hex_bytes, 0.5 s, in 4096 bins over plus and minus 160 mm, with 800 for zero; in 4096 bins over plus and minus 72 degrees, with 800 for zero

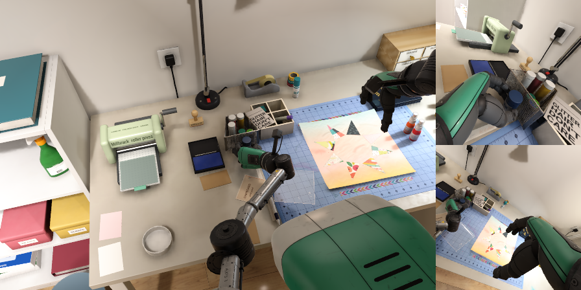R 327 632 624, 0 100 0, -16 0 99, 81, tips 15 -2 124, 24 92 126, 6 96 125, -10 40 67, -21 39 59. L 34 1009 860, -3 53 85, 100 1 3, 24, tips 15 -26 124, 24 -66 125, 6 -65 125, -10 -41 58, -21 -40 53. Camera 1052, -5 76 65, 100 7 0

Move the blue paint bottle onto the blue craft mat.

87C9F7A6D7FB8049FE8948008BF8047FD7708007FF7418008008008008008008009478796677DB817815E758008008008008008008008008007FB7F77F37FB7F47F1
